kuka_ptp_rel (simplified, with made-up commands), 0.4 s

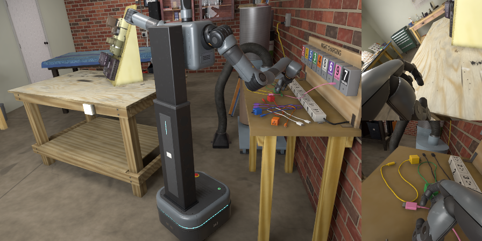R joints 13 33 -4 89 66 -75 -12, 553 -272 892, -27 35 -90, 89 45 -9, 15, tips 17 24 107, 26 68 109, 6 44 75, -13 41 67. L joints 70 135 -99 130 -107 99 -23, 182 523 1061, -5 17 -98, 81 -56 -14, 14, tips 17 -25 108, 26 -67 109, 6 -44 75, -13 -40 66. Torso joints 755. Base. Camera -971 -1144 1438, 58 72 -39, 76 -65 -8

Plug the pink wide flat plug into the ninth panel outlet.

R: PTP_REL {A1 0.20, A2 -0.79, A3 -0.93, A4 -2.59, A5 -0.59, A6 1.86, A7 -1.90}
R: GRIP(15.4)
L: GRIP(13.4)
